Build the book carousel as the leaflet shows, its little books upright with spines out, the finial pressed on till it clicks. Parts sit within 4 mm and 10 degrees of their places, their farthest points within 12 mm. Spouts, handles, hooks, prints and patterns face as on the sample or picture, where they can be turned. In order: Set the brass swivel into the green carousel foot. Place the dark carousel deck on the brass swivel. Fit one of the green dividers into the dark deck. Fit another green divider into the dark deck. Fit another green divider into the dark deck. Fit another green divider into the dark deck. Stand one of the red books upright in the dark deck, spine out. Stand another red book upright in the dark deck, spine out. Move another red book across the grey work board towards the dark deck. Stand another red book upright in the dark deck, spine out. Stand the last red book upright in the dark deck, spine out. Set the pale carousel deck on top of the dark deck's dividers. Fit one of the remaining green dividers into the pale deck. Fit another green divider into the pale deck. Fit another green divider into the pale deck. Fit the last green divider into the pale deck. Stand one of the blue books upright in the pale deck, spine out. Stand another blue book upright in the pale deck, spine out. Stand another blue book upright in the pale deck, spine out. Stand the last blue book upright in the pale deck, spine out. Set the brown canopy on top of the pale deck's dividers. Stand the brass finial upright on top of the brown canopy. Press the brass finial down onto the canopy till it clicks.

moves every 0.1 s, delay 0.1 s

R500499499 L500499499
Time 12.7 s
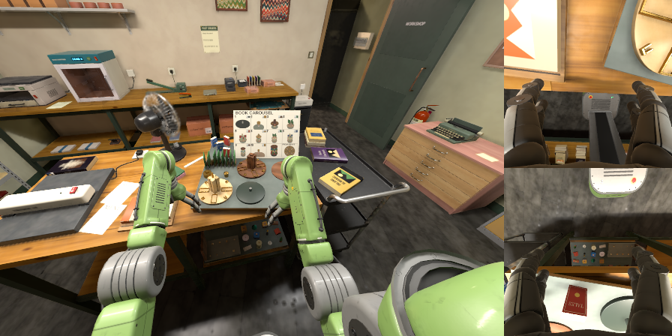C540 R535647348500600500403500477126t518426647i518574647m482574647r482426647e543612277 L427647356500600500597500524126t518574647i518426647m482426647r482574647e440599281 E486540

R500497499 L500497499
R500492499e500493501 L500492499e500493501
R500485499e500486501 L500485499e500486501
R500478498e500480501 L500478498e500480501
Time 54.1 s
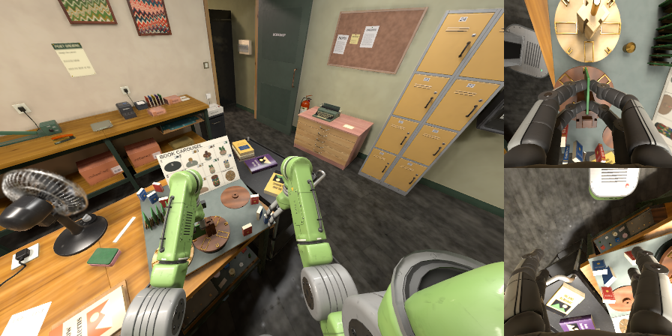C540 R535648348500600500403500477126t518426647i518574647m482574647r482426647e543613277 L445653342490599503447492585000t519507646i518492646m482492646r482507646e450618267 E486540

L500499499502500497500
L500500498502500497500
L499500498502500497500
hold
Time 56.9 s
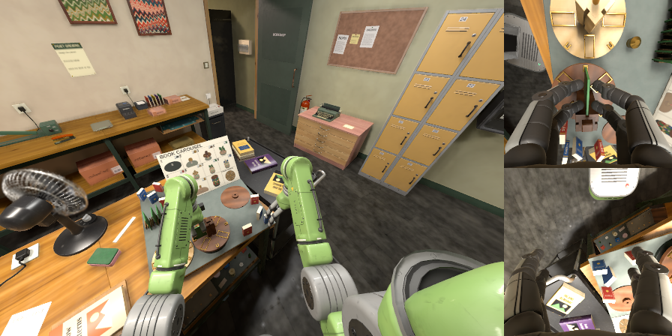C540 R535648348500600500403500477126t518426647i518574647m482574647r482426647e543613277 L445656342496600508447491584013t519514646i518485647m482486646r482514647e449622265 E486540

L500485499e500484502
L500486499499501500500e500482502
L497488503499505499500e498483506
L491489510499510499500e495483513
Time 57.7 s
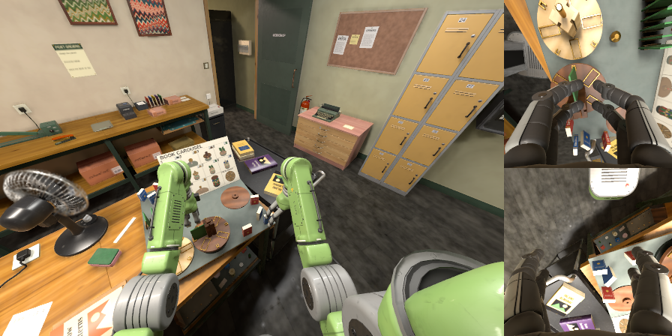C540 R535649349500600500403500477126t518426647i518574647m482574647r482426647e543614277 L439648351499600502473498596013t519514646i518485647m482486646r482514647e445607278 E486540

L485496520498519500500
L488497514499514500500
L492498507500508500500
L497498502
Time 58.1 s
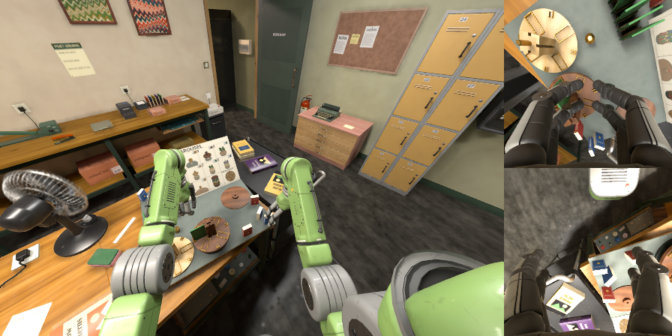C540 R535649348500600500403500477126t518426647i518574647m482574647r482426647e543614276 L433647359501600498498502600013t519514646i518485647m482486646r482515647e442601285 E486540

hold
L500499499500500500500
hold
hold
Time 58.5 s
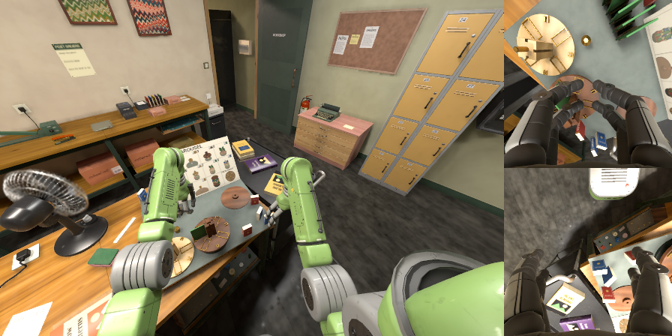C540 R535649348500600500403500477126t518426647i518574647m482574647r482426647e543614277 L433647360501600498499502600013t519514646i518485647m482486646r482515647e442601286 E486540

B503502500
B513508500
B525516501
B534521501
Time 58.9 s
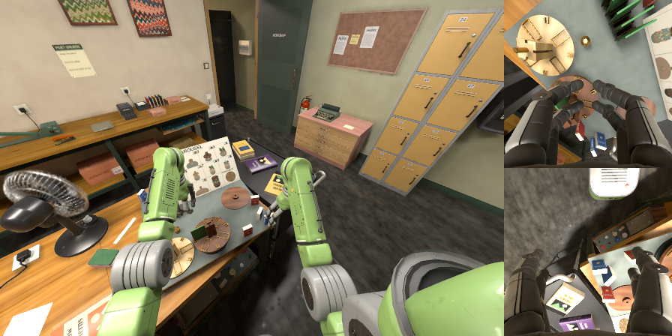C540 R535648349499600500403499477126t518426647i518574647m482574647r482426647e539614280 L432646360500600498499502600013t519514646i518485647m482486646r482515647e438601290 E486540

B537523501
B534521501
B524515501
B510507501
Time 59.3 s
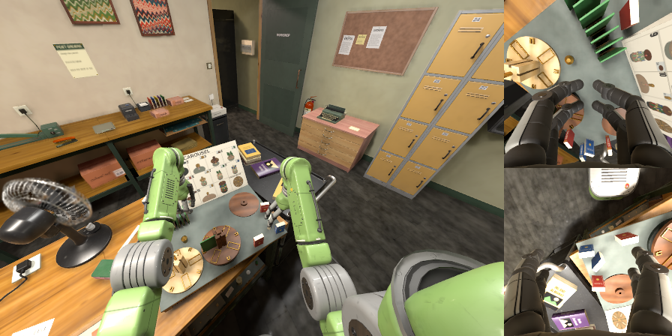C540 R536649348500600499403500477126t518426647i518574647m482574647r482426647e545613275 L433648359501600497499503600013t519514646i518485647m482486646r482515647e444601284 E486540

hold
hold
hold
hold
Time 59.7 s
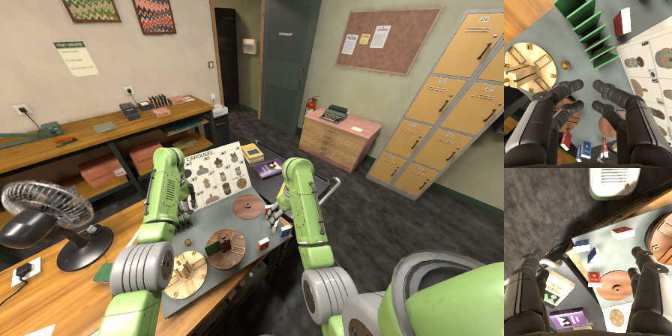C540 R536648348499600500403500477126t518426647i518574647m482574647r482426647e543614277 L433646359500600499499501600013t519514646i518485647m482486646r482515647e442601286 E486540

hold
hold
hold
hold
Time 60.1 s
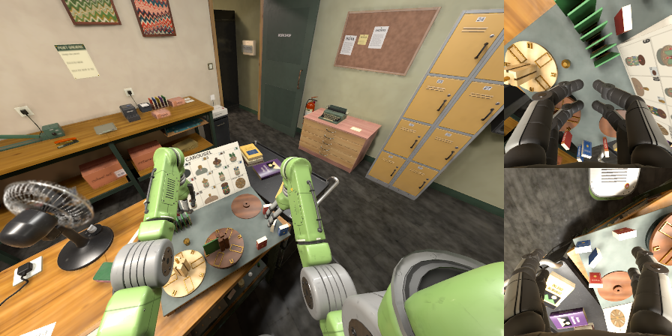C540 R536649348500600499403500477126t518426647i518574647m482574647r482426647e544613276 L433648359501600497499503600013t519514646i518485647m482486646r482515647e443601285 E486540

hold
hold
R501499499 L498500502499507500500
L493506508497515500500
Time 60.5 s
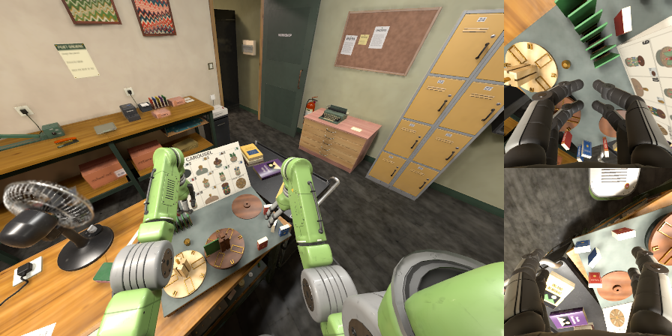C540 R535648348500600500403500477126t518426647i518574647m482574647r482426647e543614277 L433647360500600498500502600013t519514646i518485647m482486646r482515647e442600287 E486540

L489511512496523501500
L489513513495529502500
L489512512495533502500
Re500499501 L491511510495535503500e500495519
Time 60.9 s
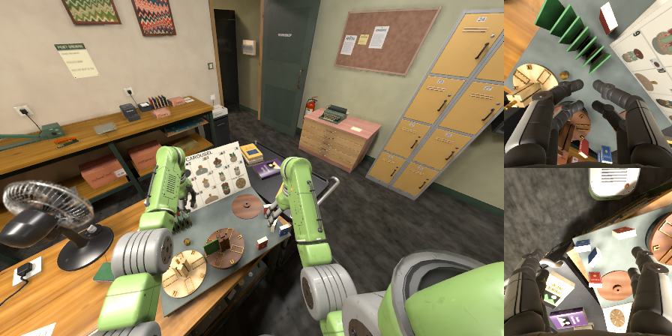C540 R536649348500600500403500477126t518426647i518574647m482574647r482426647e543613276 L429652364497600491536510593013t519514646i518485647m482486646r482515647e441595294 E486540

L492510509496535504500
L492511508497532504500
L494512506498527504500
L497514503498521503500
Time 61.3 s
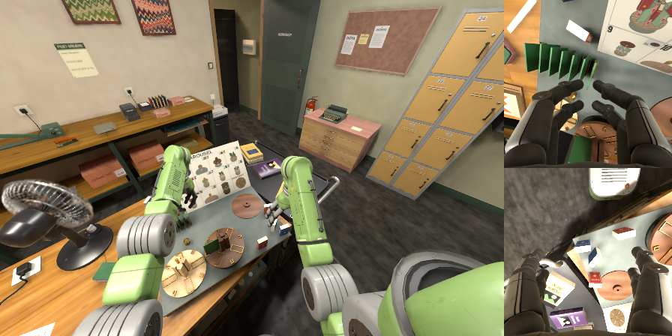C540 R535648348500600500403500477126t518426647i518574647m482574647r482426647e543612276 L424656369487598488574518565013t519514646i518485647m482486646r482515647e442593299 E486540

L499511501499513502500
L499507499500506501500
L500505498
L500505498501501500500
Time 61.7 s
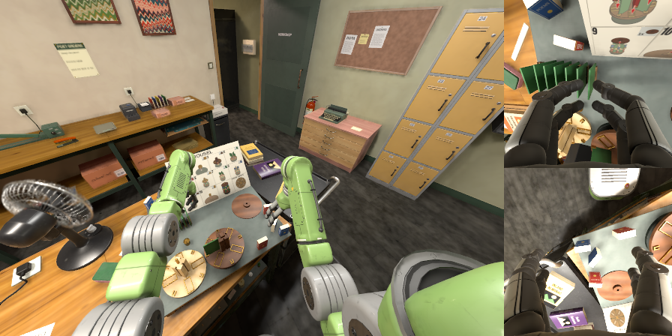C540 R535648348500600500403500477126t518426647i518574647m482574647r482426647e543612276 L424660369482598489584521551013t519514646i518485647m482486646r482515647e443595299 E486540

hold
hold
hold
hold
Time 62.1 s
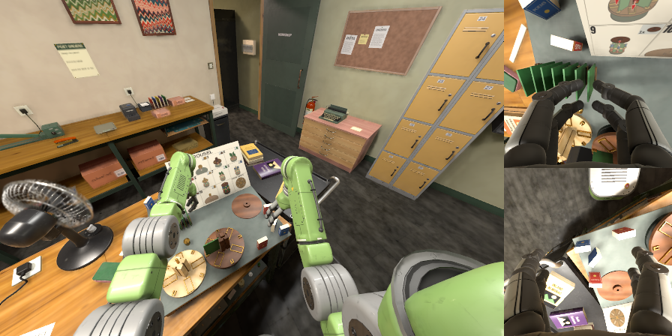C540 R535648348500600500403500477126t518426647i518574647m482574647r482426647e543612276 L424661370482598490584521550013t519514646i518485647m482486646r482515647e443596299 E486540

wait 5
L500501498
hold
L499501498
hold
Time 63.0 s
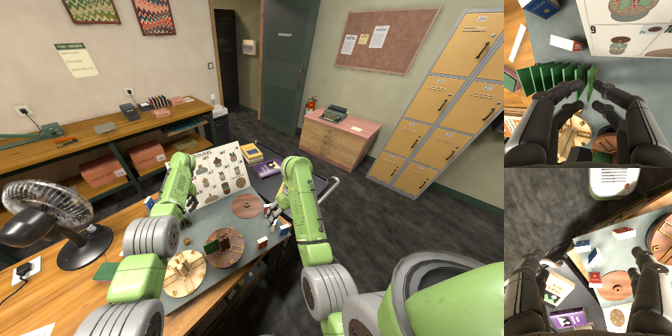C540 R535648348500600500403500477126t518426647i518574647m482574647r482426647e543612276 L424662370482598490584521550013t519514646i518485647m482486646r482515647e443596299 E486540

L500499498
hold
L499501499
L498504500
L498506500
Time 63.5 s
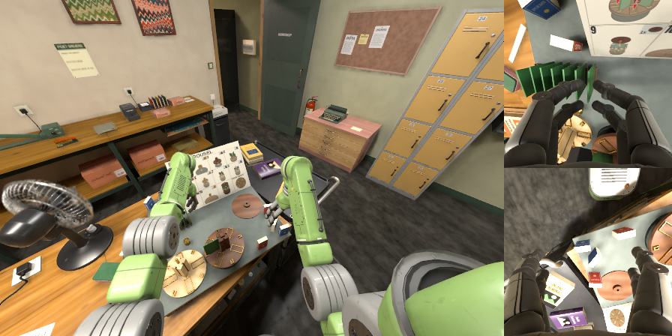C540 R535648348500600500403500477126t518426647i518574647m482574647r482426647e543612276 L424663370482598490584521550013t519514646i518485647m482486646r482515647e442596299 E486540

L498507500499500500500
L499507500
L499507499
L500507498
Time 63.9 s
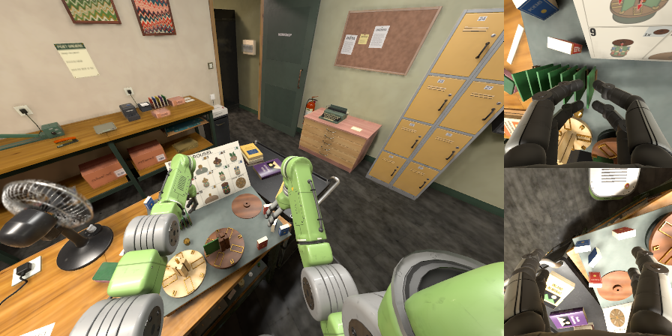C540 R535648348500600500403500477126t518426647i518574647m482574647r482426647e543612276 L423665370482598489584521550013t519514646i518485647m482486646r482515647e442596301 E486540

L500506498
L500503498
hold
hold
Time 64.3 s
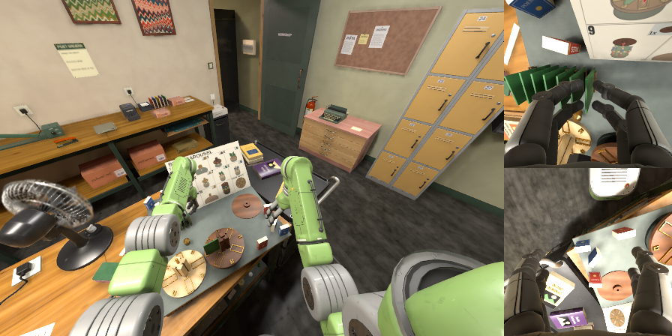C540 R535648348500600500403500477126t518426647i518574647m482574647r482426647e543612276 L423668370482598489584521550013t519514646i518485647m482486646r482515647e442598301 E486540

hold
L500500498t500496500i500505500m500504500r500496500
L500501498501500500500t500495500r500495500
L500501498i500505500m500505500r500495500
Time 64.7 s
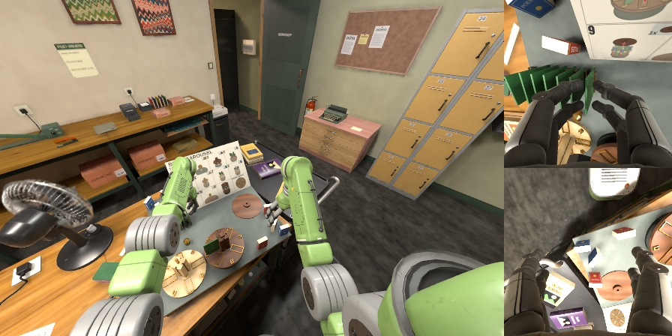C540 R535648348500600500403500477126t518426647i518574647m482574647r482426647e543612276 L423669370482598489584521550009t519512646i518487647m482488646r482513647e442598300 E486540

Lt500495500i500506500m500505500r500495500
Lt500495500i500506500m500505500r500495500
Lt500501500i500501500m500502500r500495500
Lt500497498i500507496m500506497r500494497
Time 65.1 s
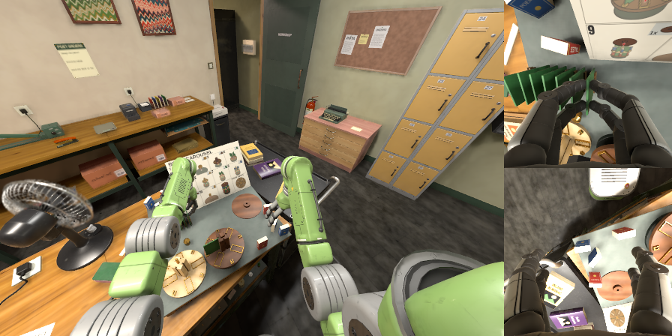C540 R535648348500600500403500477126t518426647i518574647m482574647r482426647e543612276 L423669370482598490584521550001t519508647i518491648m482491647r482509647e442598300 E486540

L500499498t500492496i500513493m500512494r500488494
Re500499502 L500493498t500488494i500518491m500517491r500484491e500500502
L500485499i500516492m500516492e500497501
L500483498
